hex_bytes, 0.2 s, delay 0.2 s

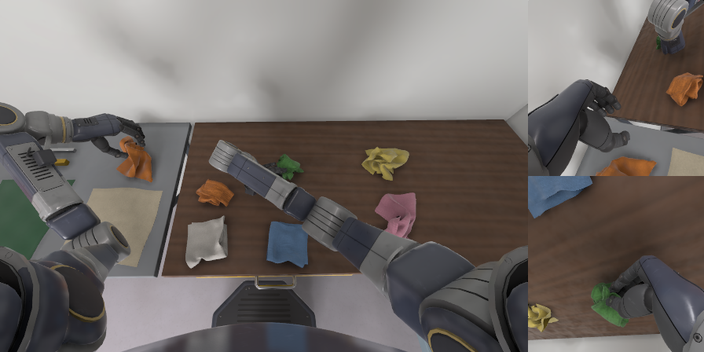R 62 608 402, 88 25 40, -23 97 -10, 1, tips 16 38 125, 21 54 127, 2 53 126, -13 47 122, -27 49 110. L -370 469 391, 19 97 15, -75 25 -61, 40, tips 15 -19 125, 21 -74 126, 4 -75 125, -12 -75 122, -28 -77 109. Base. Head 0 57. Camera 1471, 0 84 54, 100 0 0

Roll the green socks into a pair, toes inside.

8057FE80087D8017FCFFF800800800800800800800800800800800800800800800800800800800800800971800800800800800800800800800800800800800800800800800800800800
